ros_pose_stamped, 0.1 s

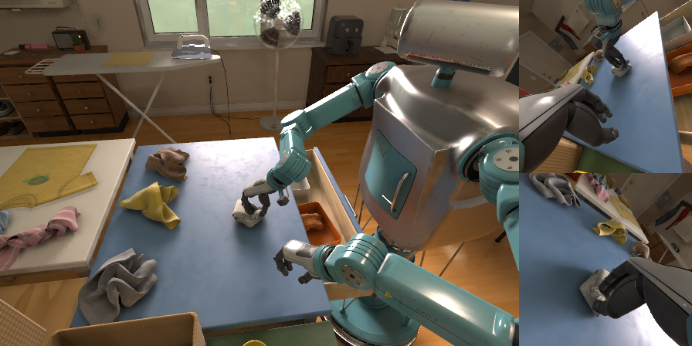R 522 -27 158, -2 1 -100, 85 -52 -2, 21, tips 15 29 125, 21 65 125, 4 64 125. L 468 225 210, 6 -6 -100, -65 75 -8, 22, tips 15 -28 124, 21 -66 126, 4 -65 125. Base. Camera 607 553 785, -12 -77 -63, -99 15 1
right_pose: {position: {x: 0.5217, y: -0.0274, z: 0.1575}, orientation: {x: -0.873, y: -0.488, z: 0.006, w: 0.011}}
right_gripper: {position: 0.0206}
right_thumb: {thumb_x: 0.0151, thumb_y: 0.0289, thumb_z: 0.1247}
right_index: {index_x: 0.0209, index_y: 0.0646, index_z: 0.1253}
right_middle: {middle_x: 0.0040, middle_y: 0.0644, middle_z: 0.1253}
left_pose: {position: {x: 0.4684, y: 0.2253, z: 0.2101}, orientation: {x: -0.348, y: 0.937, z: -0.039, w: 0.015}}
left_gripper: {position: 0.0222}
left_thumb: {thumb_x: 0.0151, thumb_y: -0.0282, thumb_z: 0.1242}
left_index: {index_x: 0.0210, index_y: -0.0656, index_z: 0.1257}
left_middle: {middle_x: 0.0041, middle_y: -0.0653, middle_z: 0.1255}
base: {forward: 0.0000, left: 0.0000, turn_left: 0.000}

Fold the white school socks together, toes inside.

right_pose: {position: {x: 0.5193, y: -0.0259, z: 0.1575}, orientation: {x: -0.873, y: -0.488, z: 0.006, w: 0.011}}
right_gripper: {position: 0.0205}
right_thumb: {thumb_x: 0.0151, thumb_y: 0.0291, thumb_z: 0.1247}
right_index: {index_x: 0.0209, index_y: 0.0645, index_z: 0.1253}
right_middle: {middle_x: 0.0040, middle_y: 0.0641, middle_z: 0.1252}
left_pose: {position: {x: 0.4683, y: 0.2252, z: 0.2104}, orientation: {x: -0.348, y: 0.937, z: -0.039, w: 0.015}}
left_gripper: {position: 0.0223}
left_thumb: {thumb_x: 0.0152, thumb_y: -0.0283, thumb_z: 0.1247}
left_middle: {middle_x: 0.0042, middle_y: -0.0653, middle_z: 0.1254}
base: {forward: 0.0000, left: -0.0002, turn_left: 0.000}
